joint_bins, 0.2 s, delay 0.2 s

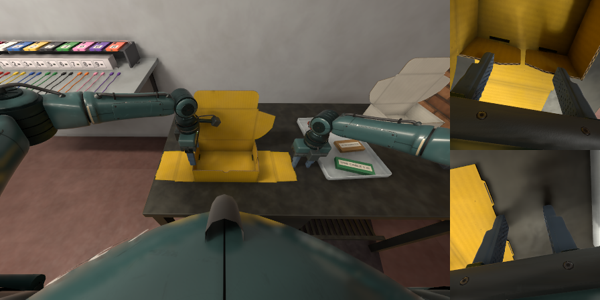R joints 74 50 -99 86 80 -69 39, 483 -299 13, 0 -1 -100, -2 -100 1, 44. L joints 85 28 -102 88 86 -76 -30, 486 109 79, 0 0 -100, -100 2 0, 72. Torso joints 348. Base. Head 0 50. Camera 104 -1 543, 65 0 -76, 0 -100 0

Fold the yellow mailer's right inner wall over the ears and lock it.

124 135 137 126 148 133 111 104 128 128 128 128 128 128 128 168 128 128 128 128 128 128
